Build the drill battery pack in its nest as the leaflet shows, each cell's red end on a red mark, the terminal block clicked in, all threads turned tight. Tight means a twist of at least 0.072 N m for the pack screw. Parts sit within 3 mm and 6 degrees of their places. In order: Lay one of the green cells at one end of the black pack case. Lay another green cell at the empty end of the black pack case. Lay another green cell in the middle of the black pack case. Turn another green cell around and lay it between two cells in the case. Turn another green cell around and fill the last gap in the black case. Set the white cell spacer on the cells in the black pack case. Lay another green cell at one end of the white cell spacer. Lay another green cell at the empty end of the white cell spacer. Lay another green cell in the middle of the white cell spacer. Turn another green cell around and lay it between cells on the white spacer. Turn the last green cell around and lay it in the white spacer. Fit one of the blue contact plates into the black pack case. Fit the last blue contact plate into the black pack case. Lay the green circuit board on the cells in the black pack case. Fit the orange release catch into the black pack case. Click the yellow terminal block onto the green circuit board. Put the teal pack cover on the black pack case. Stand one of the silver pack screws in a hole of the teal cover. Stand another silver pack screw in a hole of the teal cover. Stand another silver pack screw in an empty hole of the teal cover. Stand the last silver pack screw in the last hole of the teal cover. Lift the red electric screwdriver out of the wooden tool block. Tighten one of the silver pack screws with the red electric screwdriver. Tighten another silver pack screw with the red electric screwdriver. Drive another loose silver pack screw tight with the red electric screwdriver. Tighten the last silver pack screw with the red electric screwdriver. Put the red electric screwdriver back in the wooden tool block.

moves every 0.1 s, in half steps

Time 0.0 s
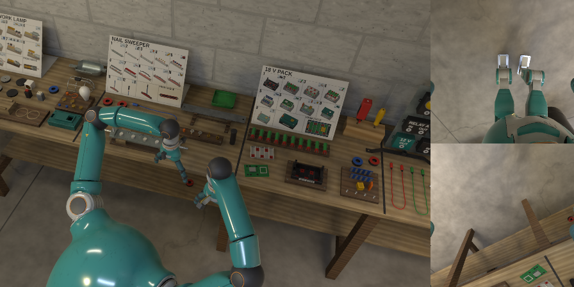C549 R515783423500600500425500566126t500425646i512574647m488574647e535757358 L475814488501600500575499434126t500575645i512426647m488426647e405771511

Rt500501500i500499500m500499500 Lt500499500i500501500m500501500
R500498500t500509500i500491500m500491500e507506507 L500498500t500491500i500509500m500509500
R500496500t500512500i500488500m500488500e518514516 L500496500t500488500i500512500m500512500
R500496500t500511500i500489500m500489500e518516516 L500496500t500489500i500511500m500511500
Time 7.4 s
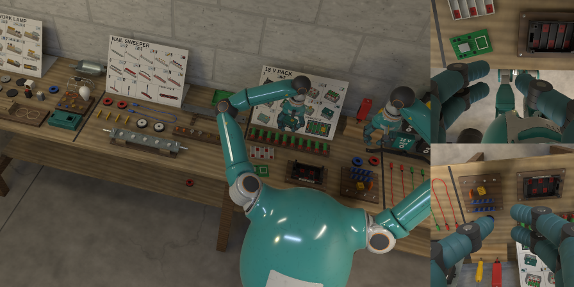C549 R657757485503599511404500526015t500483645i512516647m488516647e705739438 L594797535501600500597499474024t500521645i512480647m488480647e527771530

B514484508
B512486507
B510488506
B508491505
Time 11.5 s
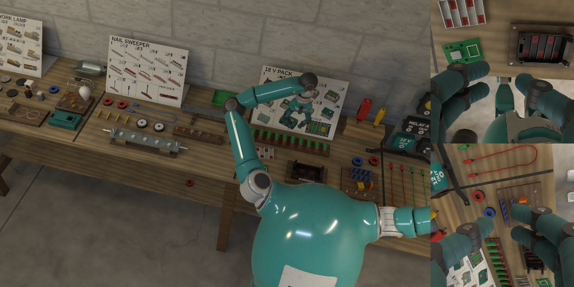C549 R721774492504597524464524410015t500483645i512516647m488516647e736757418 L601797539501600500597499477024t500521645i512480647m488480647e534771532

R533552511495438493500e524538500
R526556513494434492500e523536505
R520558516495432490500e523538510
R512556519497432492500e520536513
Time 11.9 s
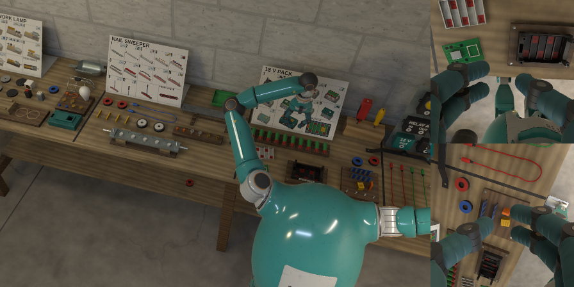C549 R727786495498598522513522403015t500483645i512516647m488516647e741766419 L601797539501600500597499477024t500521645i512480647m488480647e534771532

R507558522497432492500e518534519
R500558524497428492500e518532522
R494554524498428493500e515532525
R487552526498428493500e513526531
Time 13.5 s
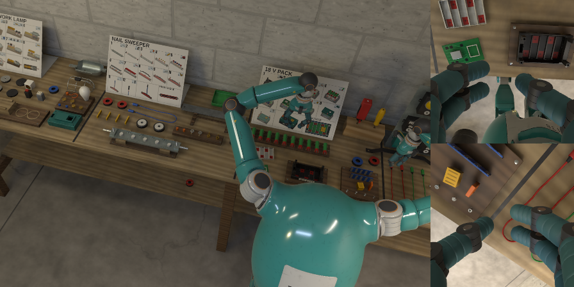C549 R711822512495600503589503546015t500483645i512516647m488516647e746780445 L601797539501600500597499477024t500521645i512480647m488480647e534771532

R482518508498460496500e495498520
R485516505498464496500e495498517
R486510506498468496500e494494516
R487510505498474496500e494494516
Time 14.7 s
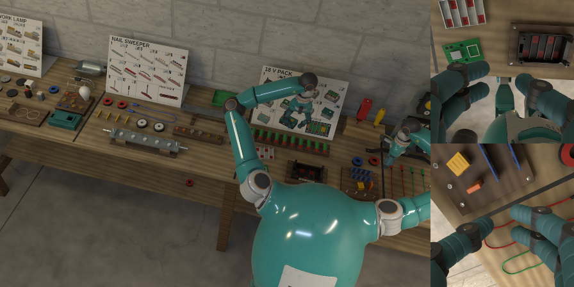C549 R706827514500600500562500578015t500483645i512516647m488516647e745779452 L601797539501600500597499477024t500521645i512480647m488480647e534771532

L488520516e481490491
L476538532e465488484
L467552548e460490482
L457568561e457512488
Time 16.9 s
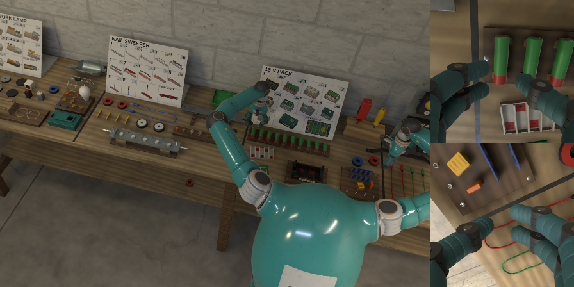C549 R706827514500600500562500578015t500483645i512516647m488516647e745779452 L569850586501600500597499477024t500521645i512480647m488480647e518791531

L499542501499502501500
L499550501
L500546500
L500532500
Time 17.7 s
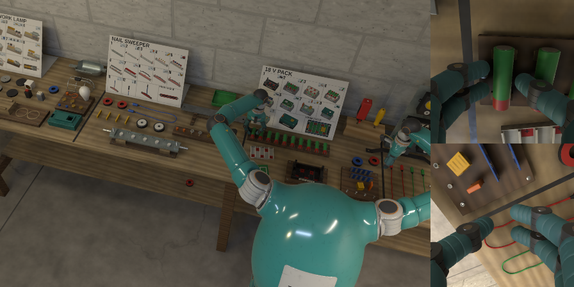C549 R706827514500600500562500578015t500483645i512516647m488516647e744779452 L568862587500600500597500476024t500521645i512480647m488480647e519796531

hold
Lt500496500i500504500m500504500
Li500505500m500505500
Lt500496500i500505500m500505500
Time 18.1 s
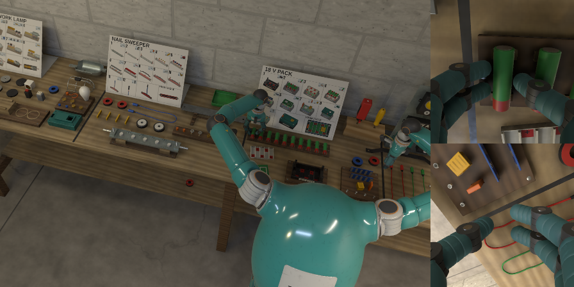C549 R706827514500600500562500578015t500483645i512516647m488516647e745779452 L568863587500600500597500476019t500518645i512483647m488483647e519796531

Lt500495500i500505500m500505500
Lt500501500i500505500m500505500
Lt500499499i500502499m500502499
Lt500495498i500504498m500503498
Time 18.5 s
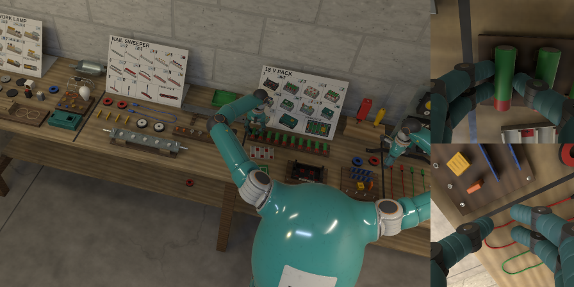C549 R706827514500600500562500578015t500483645i512516647m488516647e745779452 L568862587500600500597500476015t500518646i512486647m488486647e519796531

Lt500491497m500503498
hold
Lt500493498i500504499m500504499
Li500505498m500505498
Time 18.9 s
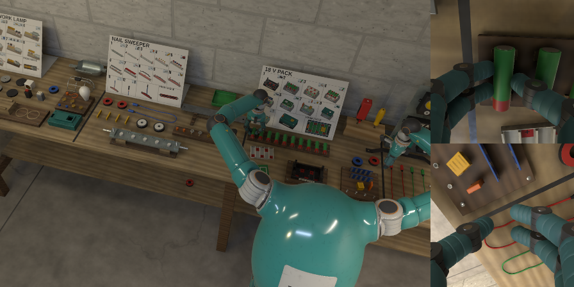C549 R706827514500600500562500578015t500483645i512516647m488516647e745779452 L568863587500600500597500476014t500516645i512485647m488485646e519796531

hold
hold
L500486500
L503472497
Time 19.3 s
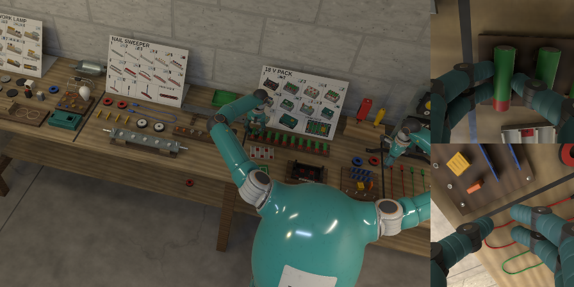C549 R706827514500600500562500578015t500483645i512516647m488516647e745779452 L568862587500600499597500476014t500516645i512486646m488486646e519795531

L514460485500500503500
L527456468502500507500
L544458446503500511500
L559464430503500514500
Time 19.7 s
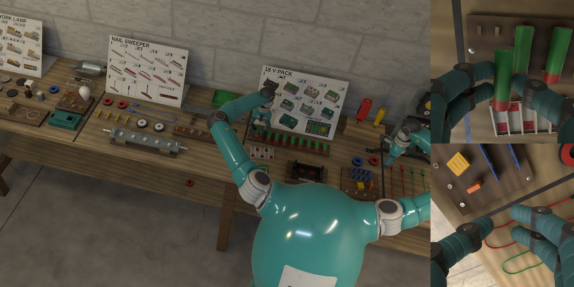C549 R706827514500600500562500578015t500483645i512516647m488516647e745779452 L574853580495600501597505476014t500516645i512486646m488486646e519791531

L570466415504500517500
L574466411504500520500
L577466410504500520500
L578466409504498520500
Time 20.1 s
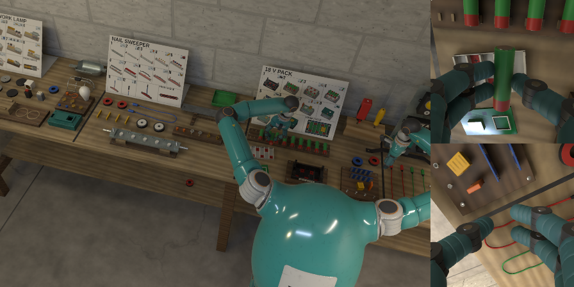C549 R706827514500600500562500578015t500483645i512516647m488516647e745779452 L590845561482598504595519477014t500516645i512486646m488486646e529786535

L577466408504498520500e590454515
L577466408504500520500e601434506
L573466412504500520500e607430496
L569472416502500518500e608434486
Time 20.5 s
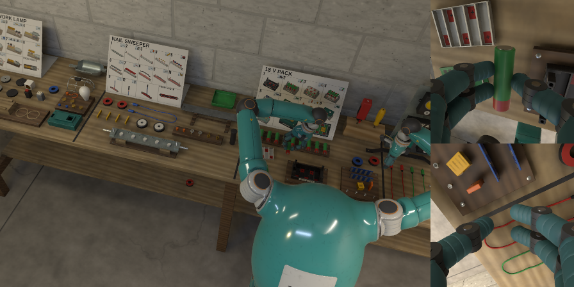C549 R706827514500600500562500578015t500483645i512516647m488516647e745779452 L606838541467594508592533478014t500516645i512486646m488486646e551774536

L558482431502498513500e591456483
L546496447502498510500e573470483
L532518462500500508500e557480485
L520540475500500506500e545500492
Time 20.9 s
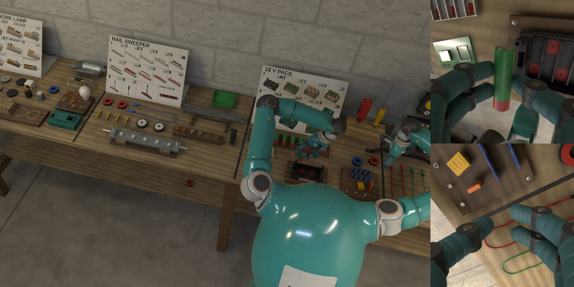C549 R706827514500600500562500578015t500483645i512516647m488516647e745779452 L616837529459591509588542479014t500516645i512486646m488486646e568766532

L512560487
L504570496
L500560500
L500540500
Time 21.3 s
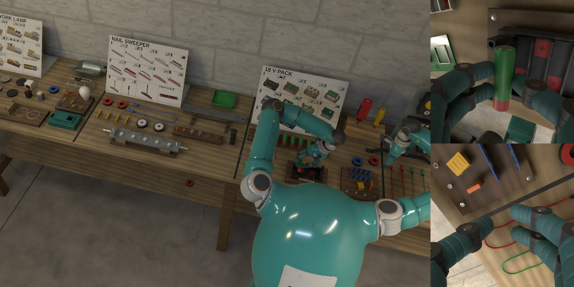C549 R706827514500600500562500578015t500483645i512516647m488516647e745779452 L618850527458590509588543479014t500516645i512486646m488486646e573773534

L500518500
hold
hold
hold
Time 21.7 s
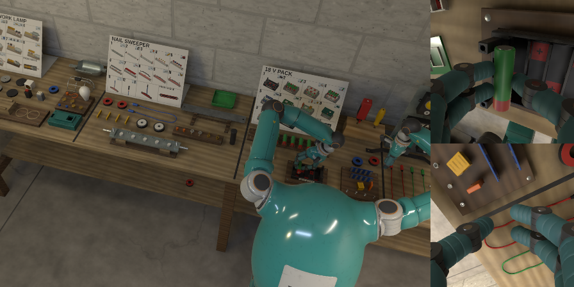C549 R706827514500600500562500578015t500483645i512516647m488516647e745779452 L618853527458590509588543479014t500516645i512486646m488486646e573774534

L500506500
L500514500
L499518499
L500516500500498500500
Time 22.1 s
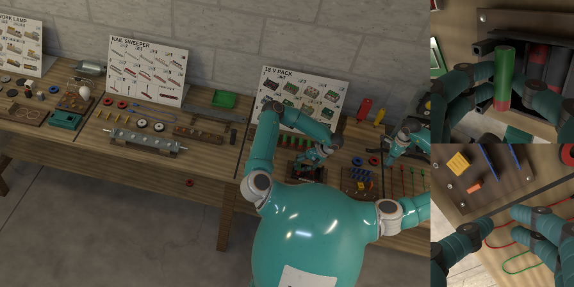C549 R706827514500600500562500578015t500483645i512516647m488516647e745779452 L617856527458590509588543479014t500516645i512486646m488486646e573776535

L501510499
hold
L500500500
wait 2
L500504500t500493497m500504499
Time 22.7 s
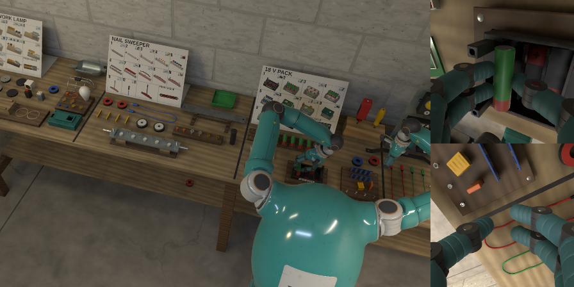C549 R706827514500600500562500578015t500483645i512516647m488516647e745779452 L618857527458590509588543480014t500516645i512486646m488486646e573777535

L500506500500502500500
L500506500
L500506500t500495498i500503499m500503499
Lt500499500i500501500m500501500
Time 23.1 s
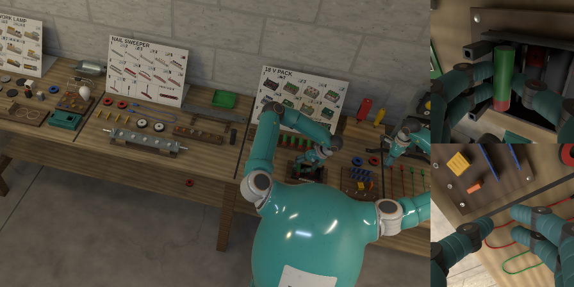C549 R706827514500600500562500578015t500483645i512516647m488516647e745779452 L618858527458590509588543479014t500516645i512485646m488485647e574778535

Lt500501500i500499500m500499500
Lt500502500i500498500m500498500
Lt500503500i500497500m500497500
Lt500503500i500497500m500497500
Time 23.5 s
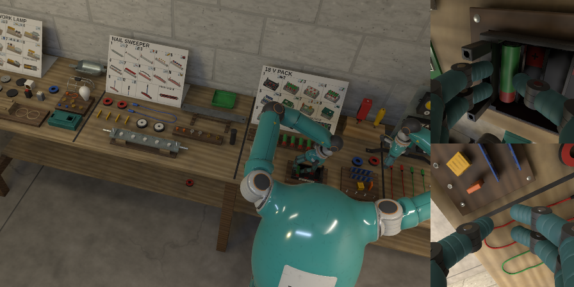C549 R706827514500600500562500578015t500483645i512516647m488516647e745779452 L618858527458590509588543479019t500519645i512483646m488483647e574778535

Li500497500m500497500
hold
Li500498500
Lm500499500
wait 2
L500486500
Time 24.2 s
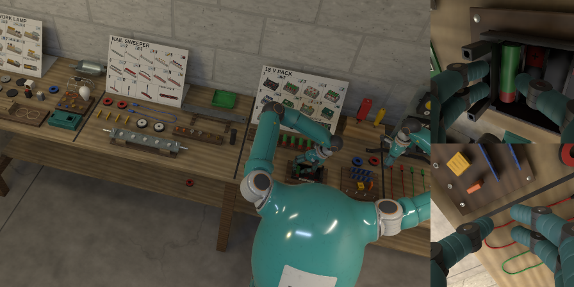C549 R706827514500600500562500578015t500483645i512516647m488516647e745779452 L617858527458590509588543479023t500521646i512480647m488480647e574778535

L500470500
L497454503
L492444509499500499500
L484450523498500496500
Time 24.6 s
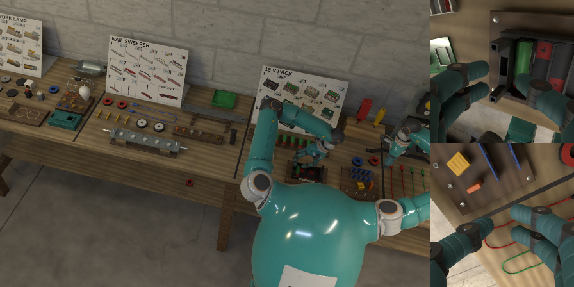C549 R706827514500600500562500578015t500483645i512516647m488516647e745779452 L617849528459591509588542479023t500521646i512480647m488480647e571773534

L475466536498500493500
L463488553497500489500
L452502567497500486500e418500506
L441512585495500482500e407508504
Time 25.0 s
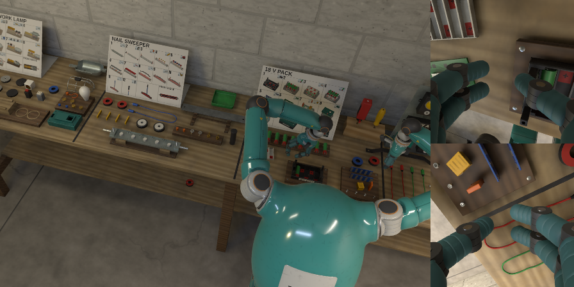C549 R706827514500600500562500578015t500483645i512516647m488516647e745779452 L608845541468594507592533478023t500521646i512480647m488480647e557771535

L435514595495500479500
L428518602496500478500
L428516602496500478500
L431516602496500478500
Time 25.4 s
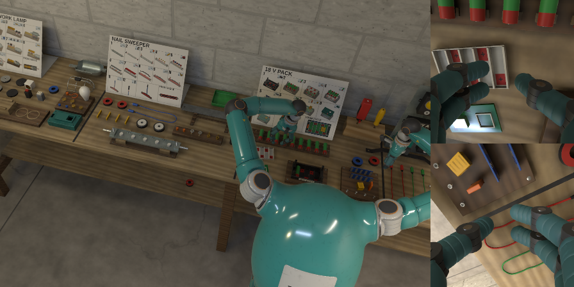C549 R706827514500600500562500578015t500483645i512516647m488516647e745779452 L593849563484599503596516477024t500521646i512480647m488480647e536776534

L433516599496500478500
L437516592496500480500
L445514577496500483500
L461508557498500487500
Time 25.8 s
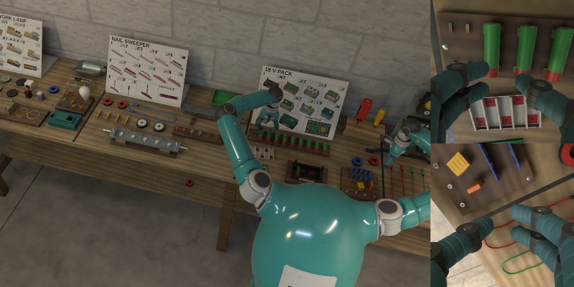C549 R706827514500600500562500578015t500483645i512516647m488516647e745779452 L580852581498600500597502478024t500521646i512480647m488480647e526782533

L477504533500500492500
L489502515
hold
hold
hold
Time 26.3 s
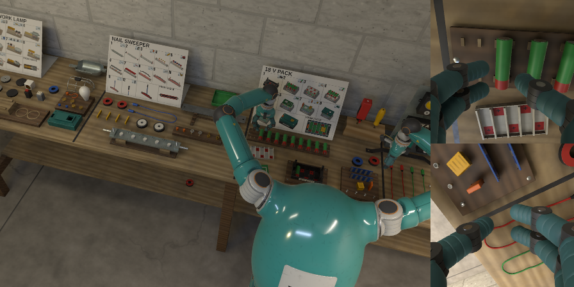C549 R706827514500600500562500578015t500483645i512516647m488516647e745779452 L578853584500600500597499477024t500521646i512480647m488480647e525783533

L503508500e504496501
L503520500
L501532499500502500500
L499540499
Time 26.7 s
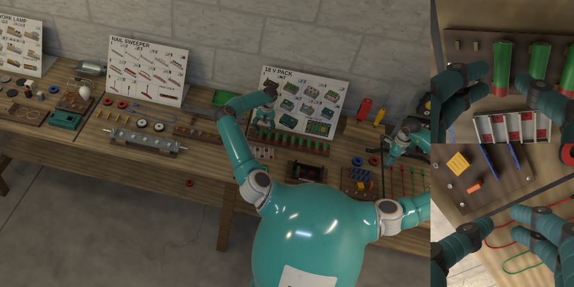C549 R706827514500600500562500578015t500483645i512516647m488516647e745779452 L578858584500600500597500477024t500521646i512480647m488480647e525784533

L500536500
L501524501
L500514500
hold
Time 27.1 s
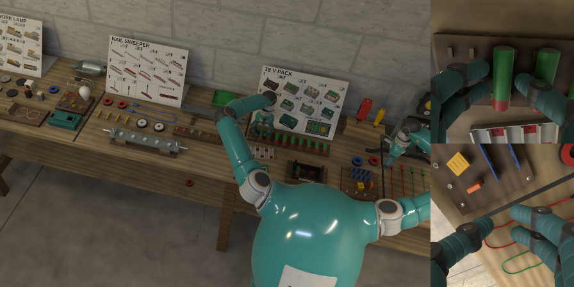C549 R706827514500600500562500578015t500483645i512516647m488516647e745779452 L578862584500600500597500477024t500521646i512480647m488480647e526787534

L500502500
Lt500496500i500504500m500505500
Lt500495500i500505500
Lt500495500m500505500
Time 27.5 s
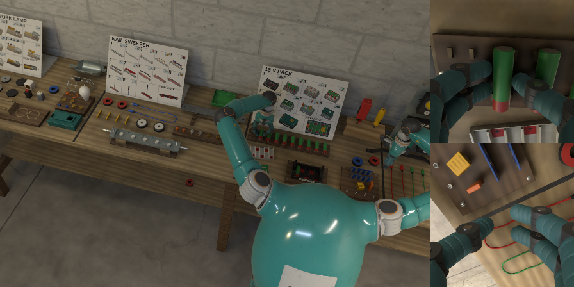C549 R706827514500600500562500578015t500483645i512516647m488516647e745779452 L578863584500600500597500477017t500517646i512483647m488484647e526787534

Lt500495500i500505500m500506500
Lt500500499i500505500m500501500
Lt500497499i500502499m500503499
Lt500493497i500504498m500505497
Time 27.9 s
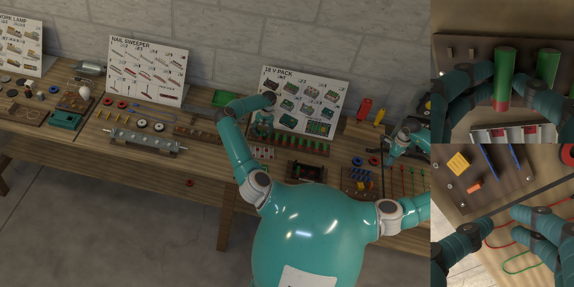C549 R706827514500600500562500578015t500483645i512516647m488516647e745779452 L578862584500600500597500477015t500517646i512485647m488485647e526787534

Lt500492497
Lt500492497m500505498
Li500504499
Lt500493498
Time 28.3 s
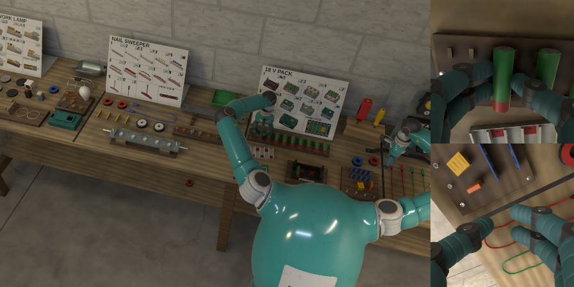C549 R706827514500600500562500578015t500483645i512516647m488516647e745779452 L578863584500600500597500477014t500516645i512485647m488485646e526787534

hold
hold
L500484500
L501468499
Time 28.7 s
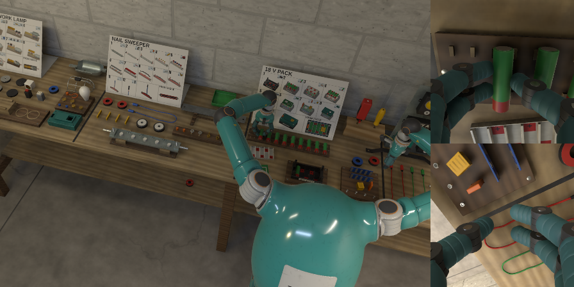C549 R706827514500600500562500578015t500483645i512516647m488516647e745779452 L578860584500600500597500477014t500516645i512485647m488485647e526787534

L509454490500500497500
L520450478498500496500
L534458463498500493500
L549474447498500490500i500506498
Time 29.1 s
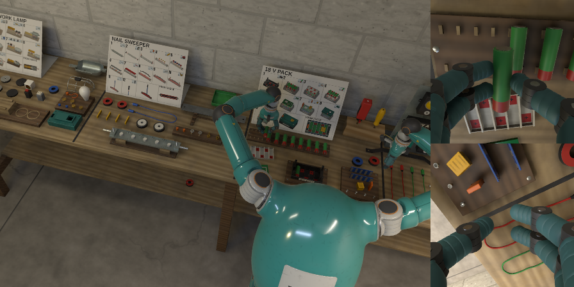C549 R706827514500600500562500578015t500483645i512516647m488516647e745779452 L584851578505600499597495477014t500516645i512485647m488485647e524782532

L566484428497500486500
L580488416494500483500e500488497
L584492409495500482500e506490500
L587492406495498482500e511492502
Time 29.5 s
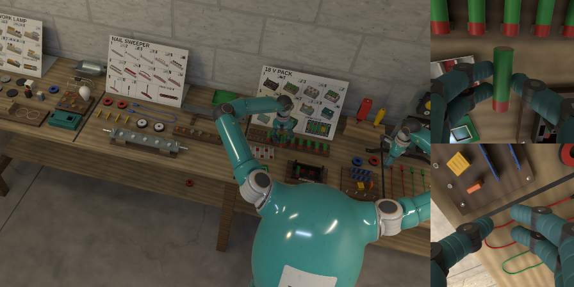C549 R706827514500600500562500578015t500483645i512516647m488516647e745779452 L602849560517598496596483477014t500516646i512485647m488485647e524780532

L587490406495498482500
L588490407494500480500
L588490407495500479500
L587492406495500482500
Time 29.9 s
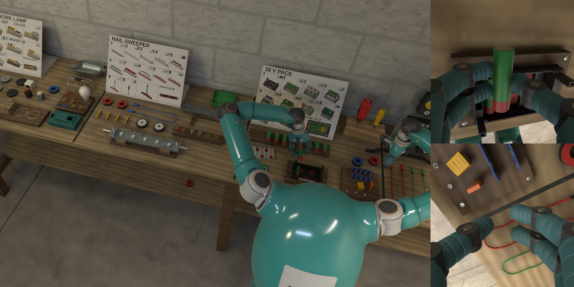C549 R706827514500600500562500578015t500483645i512516647m488516647e745779452 L621847539531595493592468478014t500516646i512485647m488485647e529780533

L581494412495500482500e543498512
L573498421496500483500
L554510441498500487500
L537522460497500492500
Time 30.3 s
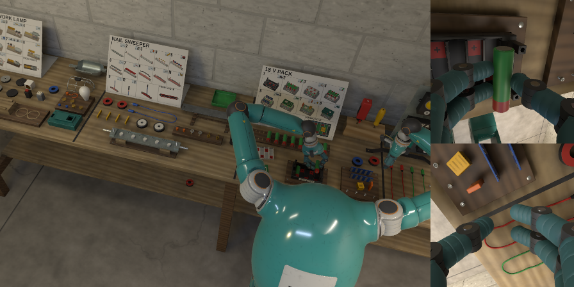C549 R706827514500600500562500578015t500483645i512516647m488516647e745779452 L636848524540591491589459479014t500516646i512485647m488485647e538780536

L519530479497500494500
L508530494
L501520499
L499506501
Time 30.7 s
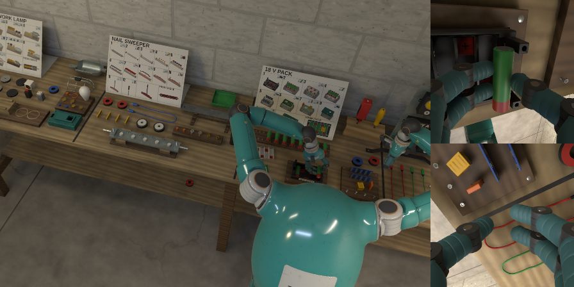C549 R706827514500600500562500578015t500483645i512516647m488516647e745779452 L637853522542590490588457479014t500516646i512485647m488485647e541784537

hold
hold
L499508501500502500500
L499516504500504500500
L500520503
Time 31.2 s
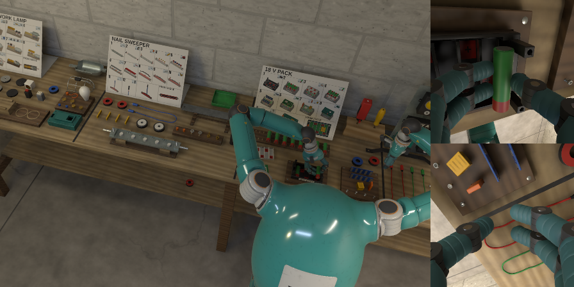C549 R706827514500600500562500578015t500483645i512516647m488516647e745779452 L637855523542590489588457478014t500516646i512485647m488485647e540785537

L500518500
L500510500
hold
hold
hold
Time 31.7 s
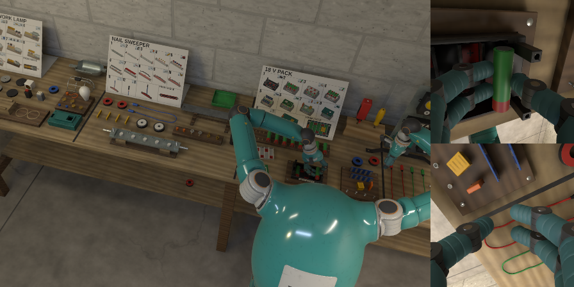C549 R706827514500600500562500578015t500483645i512516647m488516647e745779452 L637857523542590490587457478014t500516646i512485647m488485647e541787538

L500504497500498500500
L500508497
L501508499500498500500
L500506500t500495498i500504498m500504499
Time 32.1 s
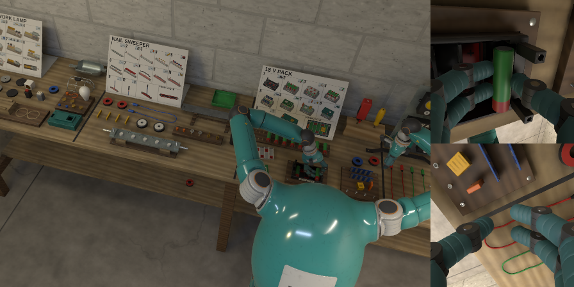C549 R706827514500600500562500578015t500483645i512516647m488516647e745779452 L637858523542590490588457479014t500516646i512485647m488485647e541787538

Lt500498500i500501500m500501500
Lt500501500i500499500m500499500
Lt500502500i500498500m500498500
Lt500503500i500497500m500497500
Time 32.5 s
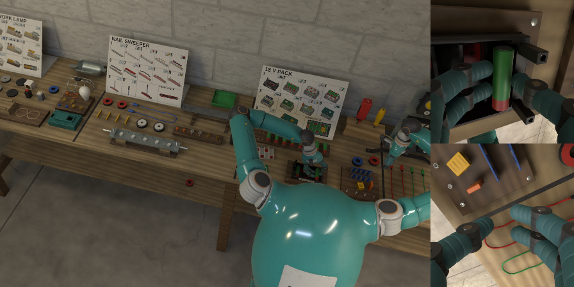C549 R706827514500600500562500578015t500483645i512516647m488516647e745779452 L637858523542590490588457479017t500517646i512483647m488483647e541787538

Lt500504500i500496500m500496500
Li500497500m500497500
hold
hold
hold
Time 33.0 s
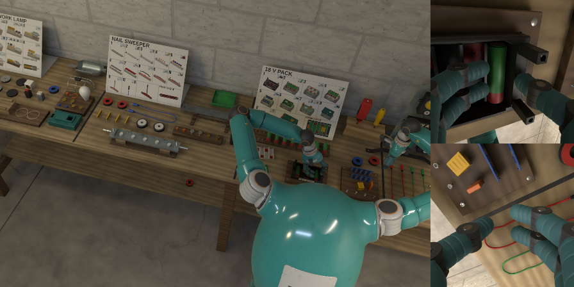C549 R706827514500600500562500578015t500483645i512516647m488516647e745779452 L637858523542590490588457479024t500521646i512480647m488480647e541787538

L500484500
L500468500
L497450506e493466493
L491440513500500503500
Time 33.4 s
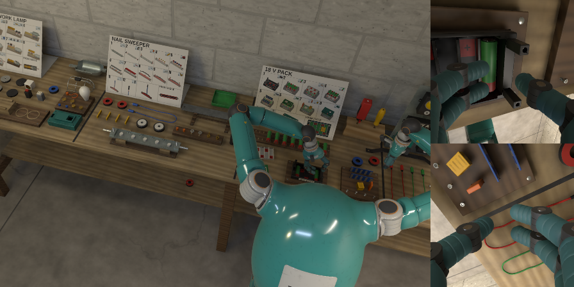C549 R706827514500600500562500578015t500483645i512516647m488516647e745779452 L637850523542590490588457479024t500521646i512480647m488480647e540784537

L478450526502500507500
L466470540502500510500
L453492560502500513500
L441504576503500514500
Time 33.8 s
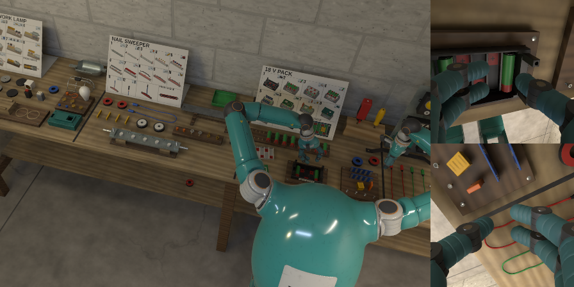C549 R706827514500600500562500578015t500483645i512516647m488516647e745779452 L630845532536593491591463479024t500521646i512480647m488480647e535779535

L430512588505500518500
L422514597505500521500
L419516600505500521500e481498494
L418518601505500521500e490498496
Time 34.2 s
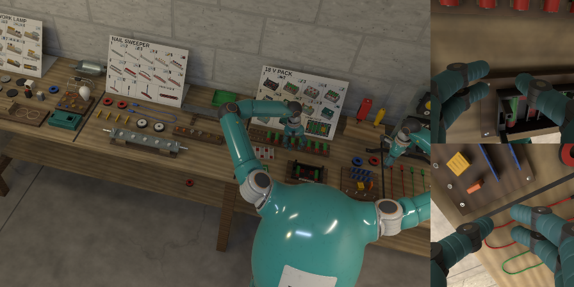C549 R706827514500600500562500578015t500483645i512516647m488516647e745779452 L611848555520598495595479478024t500521646i512480647m488480647e529780534

L419516600505500521500
L419516600505500521500
L425514594506500520500
L437512580505500518500
